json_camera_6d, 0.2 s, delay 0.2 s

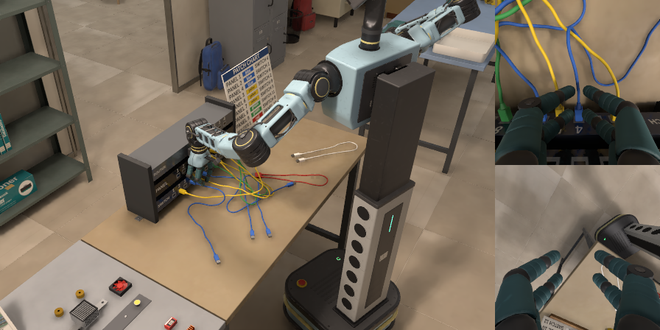R 591 -349 2161, 0 81 59, 4 59 -81, 44, tips 19 -30 131, 19 30 131, -19 30 131, -19 -30 131. L -174 54 1848, 0 81 59, -56 49 -67, 9, tips 19 15 130, 19 -11 129, -19 -12 129, -19 14 129. Base. Camera 1219, 0 -81 -59
{"right": {"position": [0.591, -0.349, 2.161], "rotation": [0.999, -0.024, 0.033, 0.040, 0.586, -0.809], "gripper": 0.044, "thumb": [0.019, -0.030, 0.131], "index": [0.019, 0.030, 0.131], "middle": [-0.019, 0.030, 0.131], "ring": [-0.019, -0.030, 0.131]}, "left": {"position": [-0.174, 0.054, 1.848], "rotation": [0.829, 0.331, -0.451, -0.559, 0.487, -0.671], "gripper": 0.009, "thumb": [0.019, 0.015, 0.130], "index": [0.019, -0.011, 0.129], "middle": [-0.019, -0.012, 0.129], "ring": [-0.019, 0.014, 0.129]}, "base": [0.000, 0.000, 0.000]}

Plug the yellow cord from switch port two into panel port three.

{"right": {"position": [0.595, -0.348, 2.160], "rotation": [0.999, -0.021, 0.034, 0.040, 0.587, -0.808], "gripper": 0.045, "thumb": [0.019, -0.030, 0.131], "index": [0.019, 0.031, 0.131], "middle": [-0.019, 0.030, 0.131], "ring": [-0.019, -0.030, 0.131]}, "left": {"position": [-0.082, -0.007, 1.828], "rotation": [0.736, 0.399, -0.547, -0.677, 0.433, -0.595], "gripper": 0.039, "thumb": [0.019, 0.028, 0.130], "index": [0.019, -0.028, 0.131], "middle": [-0.019, -0.027, 0.131], "ring": [-0.019, 0.028, 0.131]}, "base": [0.000, 0.000, 0.000]}
